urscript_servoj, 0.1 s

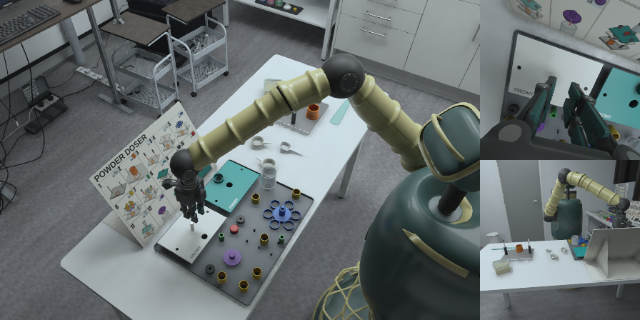R joints 139 -14 43 81 -20 -62 49, 696 268 111, 0 0 -100, 5 -100 0, 24. Torso joints 385. Base. Camera 160 798 1185, 37 -55 -75, -84 -55 -1
servoj([2.4289, -0.2494, 0.7485, 1.4069, -0.3561, -1.0736, 0.8575])
rq_move(200)
set_torso([0.385])
set_base([0.000, 0.000, 0.0000])

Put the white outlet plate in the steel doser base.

servoj([2.3973, -0.2652, 0.7649, 1.3823, -0.3835, -1.0701, 0.9056])
set_base([0.000, 0.000, 0.0003])
